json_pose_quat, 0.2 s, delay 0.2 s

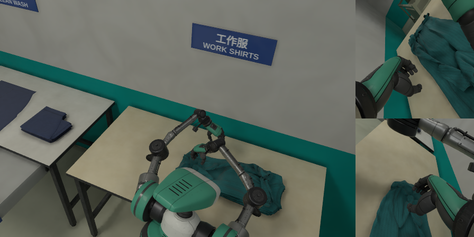R 497 172 986, -1 0 -100, 10 100 0, 42, tips 15 18 124, 21 75 125, 4 76 125, -12 76 122, -28 78 109. L 695 175 987, 19 0 -98, -11 99 -2, 37, tips 15 -21 124, 21 -73 125, 4 -73 125, -12 -73 121, -28 -75 109. Base. Camera -574 -414 2336, 63 43 -65, 58 -81 2
{"right": {"position": [0.497, 0.172, 0.986], "rotation": [0.003, -0.048, -0.999, -0.001], "gripper": 0.042, "thumb": [0.015, 0.018, 0.124], "index": [0.021, 0.075, 0.125], "middle": [0.004, 0.076, 0.125], "ring": [-0.012, 0.076, 0.122], "little": [-0.028, 0.078, 0.109]}, "left": {"position": [0.695, 0.175, 0.987], "rotation": [0.095, -0.055, 0.994, -0.004], "gripper": 0.037, "thumb": [0.015, -0.021, 0.124], "index": [0.021, -0.073, 0.125], "middle": [0.004, -0.073, 0.125], "ring": [-0.012, -0.073, 0.121], "little": [-0.028, -0.075, 0.109]}, "base": [0.000, 0.000, 0.000]}

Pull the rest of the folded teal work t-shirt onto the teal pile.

{"right": {"position": [0.485, 0.201, 0.965], "rotation": [0.002, -0.011, -1.000, 0.003], "gripper": 0.043, "thumb": [0.015, 0.017, 0.124], "index": [0.021, 0.076, 0.125], "middle": [0.004, 0.075, 0.125]}, "left": {"position": [0.683, 0.217, 0.964], "rotation": [0.078, -0.073, 0.994, -0.007], "gripper": 0.038, "middle": [0.004, -0.074, 0.125], "ring": [-0.012, -0.074, 0.121], "little": [-0.028, -0.076, 0.109]}}
